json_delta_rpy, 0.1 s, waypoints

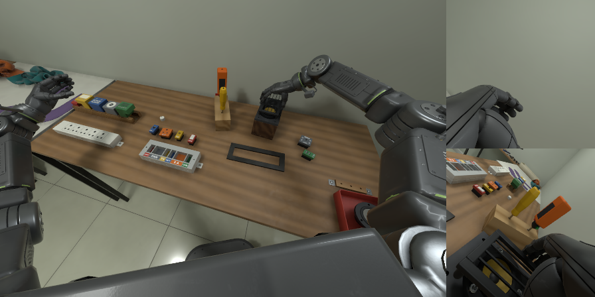R 624 -301 127, 9 8 -99, 50 86 12, 77, tips 13 -3 104, 18 87 104, 4 86 105, -11 85 102, -23 80 90. L 656 422 260, 38 -92 6, -90 -38 -21, 68, tips 13 1 105, 18 -79 106, 3 -79 105, -11 -80 102, -23 -80 90. Base. Camera 128 -11 525, 59 -9 -80, -15 -99 0

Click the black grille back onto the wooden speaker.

{"right": {"position": {"x": -7.3, "y": 4.7, "z": -0.7}, "rotation": {"roll": 1.1, "pitch": 0.4, "yaw": 1.5}, "grip": 0.78, "thumb": {"thumb_x": -0.4, "thumb_y": 3.9, "thumb_z": 0.9}, "index": {"index_x": 0.1, "index_y": -4.0, "index_z": 1.5}, "middle": {"middle_x": 0.0, "middle_y": -1.1, "middle_z": 0.1}, "ring": {"ring_x": 0.2, "ring_y": -2.5, "ring_z": 0.1}, "little": {"little_x": -0.2, "little_y": 0.9, "little_z": -0.4}}, "left": {"position": {"x": -0.6, "y": 0.4, "z": -0.1}, "rotation": {"roll": -0.4, "pitch": 0.5, "yaw": 0.5}, "thumb": {"thumb_x": 0.0, "thumb_y": 0.0, "thumb_z": 0.3}, "index": {"index_x": 0.2, "index_y": -0.5, "index_z": -0.1}, "middle": {"middle_x": -0.1, "middle_y": 0.4, "middle_z": 0.0}, "ring": {"ring_x": 0.2, "ring_y": -0.5, "ring_z": 0.0}, "little": {"little_x": -0.4, "little_y": -0.3, "little_z": -0.2}}, "base": {"forward": 0.0, "left": 0.1, "turn_left": 0.0}}
